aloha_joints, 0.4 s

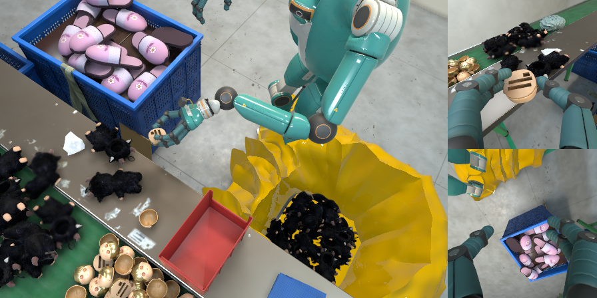R joints 114 36 -78 89 107 -90 53, 437 20 1056, 0 0 -100, 91 42 0, 82, tips 0 -54 146, 12 45 147, -12 45 147. L joints 33 40 -24 95 -12 -50 138, 654 329 879, 92 18 -34, 12 -97 -21, 43, tips 0 31 146, 12 -24 145, -12 -35 147. Torso joints 471. Camera 615 922 1824, -14 -47 -87, -98 18 6
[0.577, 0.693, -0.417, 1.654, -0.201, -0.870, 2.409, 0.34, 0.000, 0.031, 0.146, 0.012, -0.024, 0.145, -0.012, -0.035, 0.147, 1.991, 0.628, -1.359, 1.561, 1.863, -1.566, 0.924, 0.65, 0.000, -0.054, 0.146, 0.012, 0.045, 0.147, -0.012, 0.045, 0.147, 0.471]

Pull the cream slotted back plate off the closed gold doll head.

[0.499, 0.928, -0.457, 1.839, 0.053, -0.658, 2.305, 0.20, 0.000, 0.022, 0.144, 0.012, -0.023, 0.145, -0.012, -0.023, 0.145, 2.043, 0.617, -1.417, 1.532, 1.910, -1.532, 1.457, 0.48, 0.000, -0.042, 0.146, 0.012, 0.034, 0.146, -0.012, 0.034, 0.146, 0.471]
